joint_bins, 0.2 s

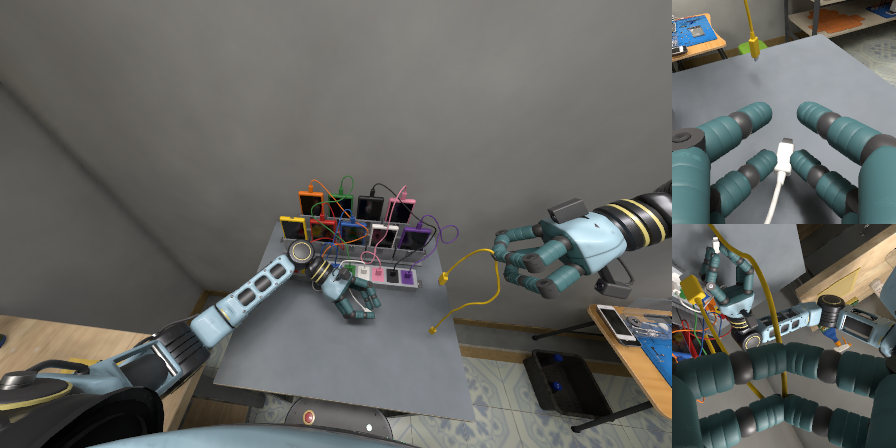R joints 32 91 -23 123 146 -78 -124, 332 -202 328, -16 78 -60, -84 21 50, 0, tips 19 -3 107, 19 5 108, -19 5 108, -19 -5 108. L joints 19 19 -39 87 92 -79 3, 355 -47 64, -36 -84 -40, -91 41 -5, 15, tips 19 16 131, 19 -15 131, -19 -12 130, -19 12 131. Torso joints 745. Base. Camera 131 8 623, 66 9 -75, 13 -99 0

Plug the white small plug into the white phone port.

128 127 128 128 128 128 128 0 128 128 128 128 128 128 128 128 128 128 128 128 143 135 123 157 103 130 136 35 128 128 128 128 128 128 128 128 128 128 128 128 128 128 128 128
